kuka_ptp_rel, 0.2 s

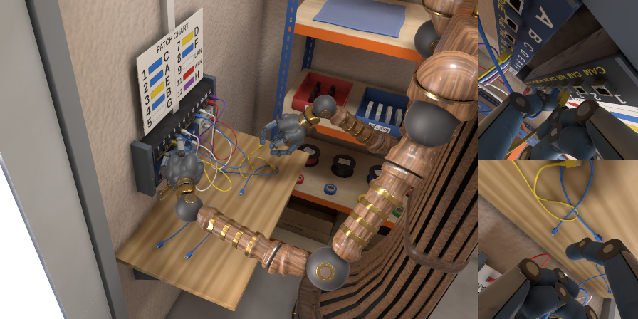R joints -12 -10 -15 135 -14 -88 -70, 543 -61 175, 62 7 -78, -5 100 5, 0, tips 0 21 148, 27 0 179, 0 -24 105, -27 0 179. L joints 69 42 -79 87 -54 48 7, 787 222 315, 53 -85 0, 85 53 0, 0, tips 0 -21 146, 10 -5 178, 0 25 105, -11 -4 178. Torso joints 483. Base. Camera 267 1226 1254, 22 -72 -66, -94 -34 5

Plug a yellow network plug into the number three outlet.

R: PTP_REL {A1 0.03, A2 0.07, A3 0.03, A4 -0.10, A5 0.07, A6 0.00, A7 -0.02}
L: PTP_REL {A1 -0.85, A2 0.22, A3 0.56, A4 -0.95, A5 0.38, A6 0.15, A7 -0.39}
L: SET_index({index_x 5.2, index_y 0.2, index_z 4.2})
L: SET_ring({ring_x -4.4, ring_y 2.0, ring_z 4.6})
SET_base({forward -0.3, left 0.0, turn_left 0.05})
